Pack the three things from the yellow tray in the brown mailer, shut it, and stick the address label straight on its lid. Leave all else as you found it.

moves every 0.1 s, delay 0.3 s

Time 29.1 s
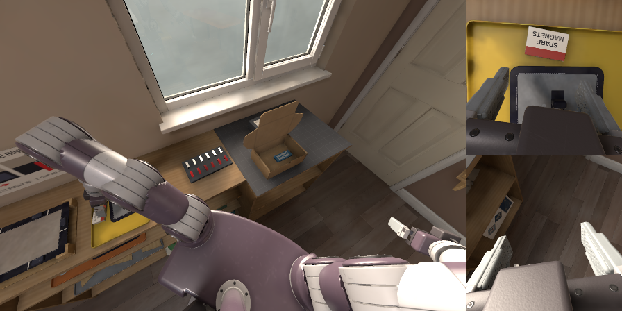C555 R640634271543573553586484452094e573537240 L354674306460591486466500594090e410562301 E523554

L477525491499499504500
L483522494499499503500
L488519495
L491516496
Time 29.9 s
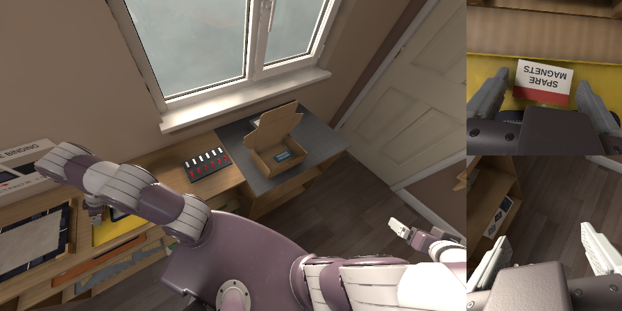C555 R640634271543573553586484452094e573537240 L339691300454587482464500593090e400581300 E523554

hold
hold
L501499500500500500497
hold
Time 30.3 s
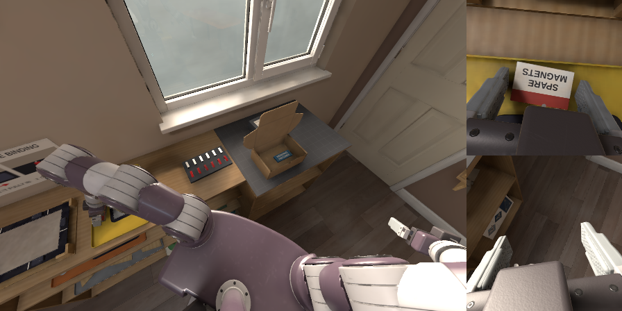C555 R640634271543573553586484452094e573537240 L339692300453587482464500593090e399582300 E523554

L501499500500500500497
hold
L501499500500500500497
hold
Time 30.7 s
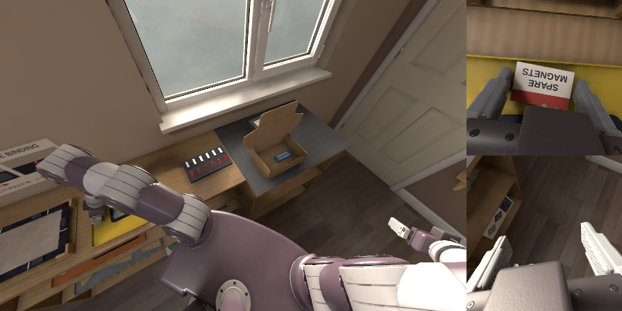C555 R640634271543573553586484452094e573537240 L339692300453587482464500593084e399582300 E523554

L501499500500500500497
hold
L501499500500500500497
hold
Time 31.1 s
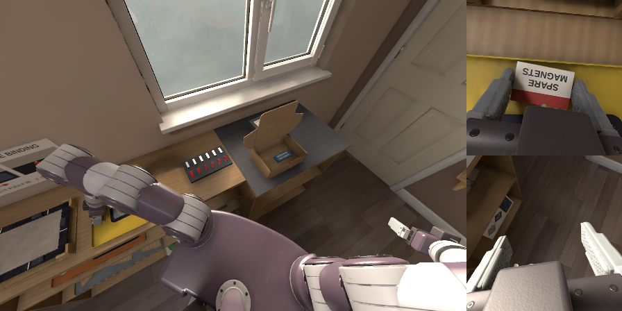C555 R640634271543573553586484452094e573537240 L339692300454587482464500593078e399582300 E523554

hold
hold
L501499500500500501497
hold
hold
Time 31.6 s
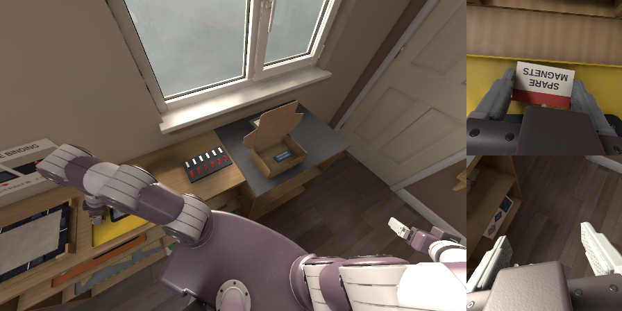C555 R640634271543573553586484452094e573537240 L339692300454587482464500593074e399582300 E523554

hold
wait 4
L503485500501499499500
L507470501501498497500
L517460505502499496500
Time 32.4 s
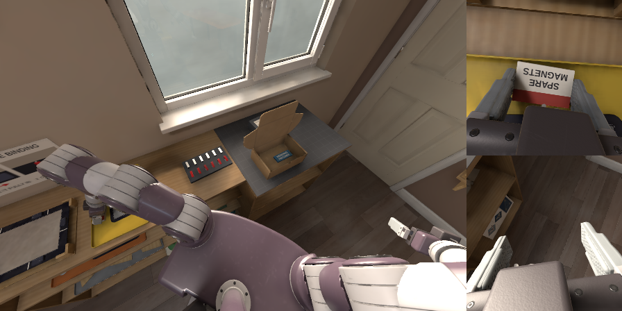C555 R640634271543573553586484452094e573537240 L339692300453586482464500593074e399582300 E523554

L531462509502502495500
L543471513501509495500
L551482515500516497500
L554489516500519498500
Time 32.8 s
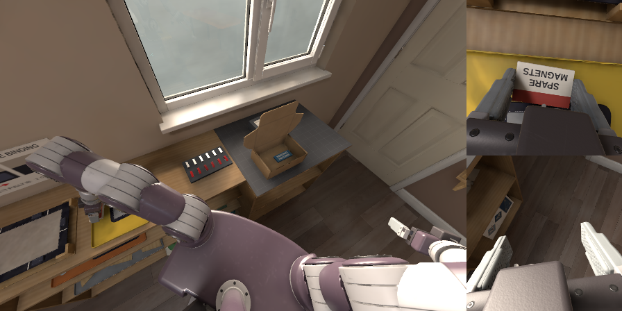C555 R640634271543573553586484452094e573537240 L343683301457588482463500593074e403573299 E523554

L556491516500519498500e534482501
L556491516500519498500e535483500
Re500500500 L556491516500520498500
L555492516500520498500
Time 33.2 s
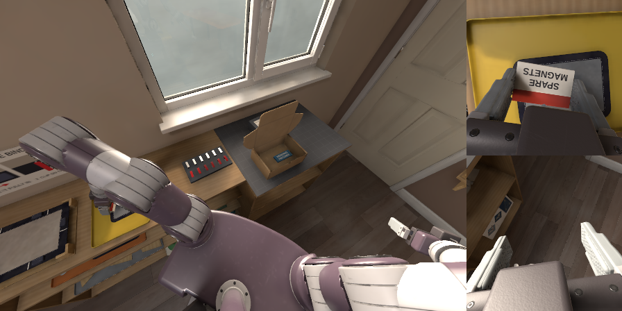C555 R640634271543573553586484452094e573537240 L362674307458590491482501598074e416560299 E523554

L556491516500520498500
L556491516499520498500
L556492516499519497500
L555492517500519497500
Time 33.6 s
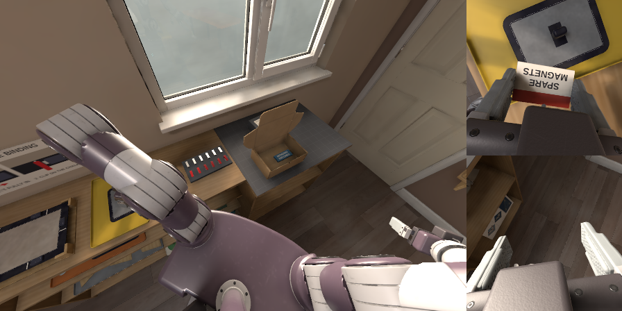C555 R640633271543573553586484452094e572536240 L385669314459591503510501599074e432552298 E523554

L554492516500520498500
L552492516500520498500
L550494515500520498500
L548495515501520498500
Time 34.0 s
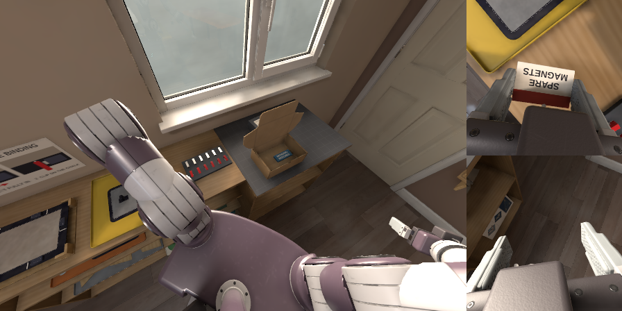C555 R640633271543573553586484452094e572536240 L409666320464592513537502593074e448548295 E523554

L546495514501521498500
L544496513501520498500
L543496513501520498500
L541497513501520499500
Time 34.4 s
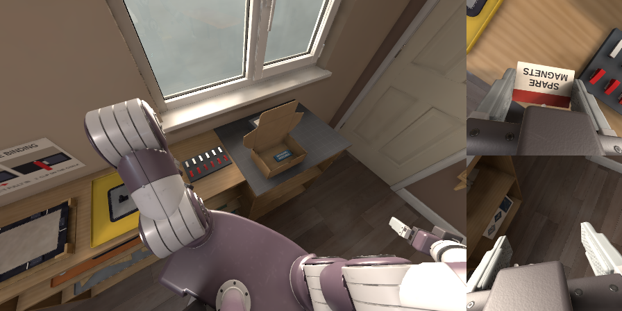C555 R640633271543573553586484452094e572536240 L430663327470593522562501578074e459545291 E523554

L540497512501520499500
L539498511501521499500
L538498511501521499500
L537498511501520499500
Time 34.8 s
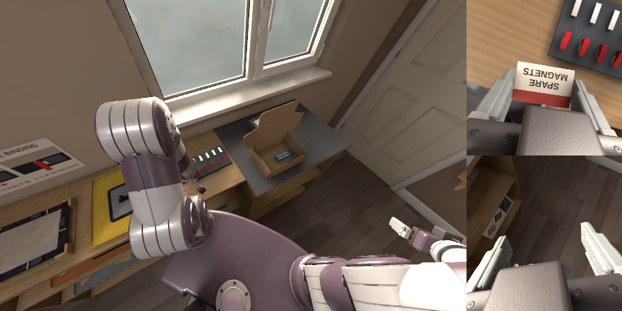C555 R640633271543573553586484452094e572536240 L448662331479593530582500557074e464543291 E523554

L536498511501520499500
L536498510501520499500
L536498509501520499500
L536498510501520499500
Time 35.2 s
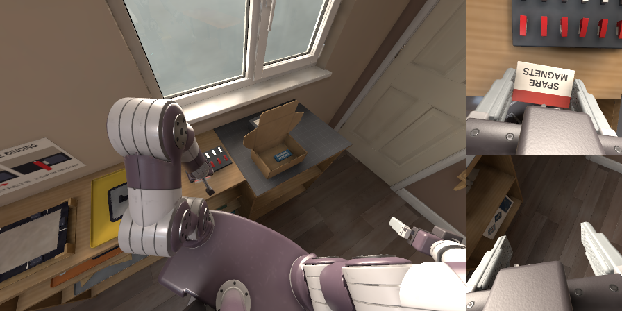C555 R640633271543573553586484452094e572536240 L464662336488593536595500531074e468543291 E523554

L536498510501520499500
L536498509501521499500
L537498509501521499500
L537498509501520499500
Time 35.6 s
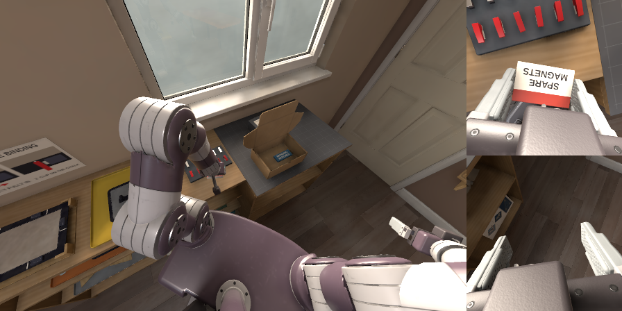C555 R640633271543573553586484452094e572536240 L479661340499592539600499503074e471544292 E523554

L537498510501520499500
L538498511501520499500
L539498512502520499500
L540498512502520499500
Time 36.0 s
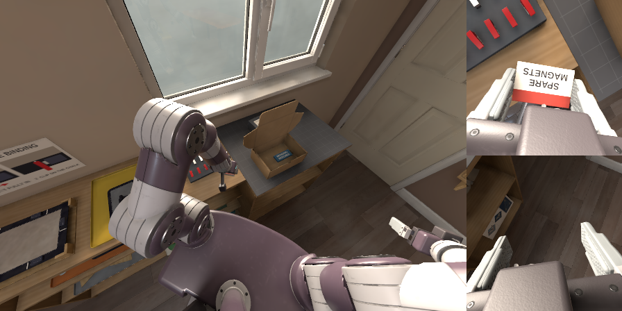C555 R640633271543573553586484452094e572536240 L492661343510592538597499477074e474546294 E523554

L541498513502520499500
L544498516502520498500e514512513
L547497519502520498500
L550497523502519497500
